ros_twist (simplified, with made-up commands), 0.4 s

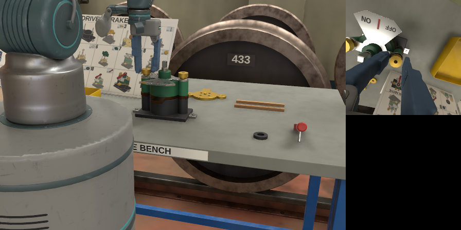R 480 -131 991, 0 0 -100, 20 98 0, 35. Camera -670 -273 1251, 94 3 -33, 4 -100 1

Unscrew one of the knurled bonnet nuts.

twist: {linear: {x: 0.027, y: -0.026, z: 0.000}, angular: {x: 0.00, y: 0.01, z: -2.21}}
gripper: {position: 0.035}
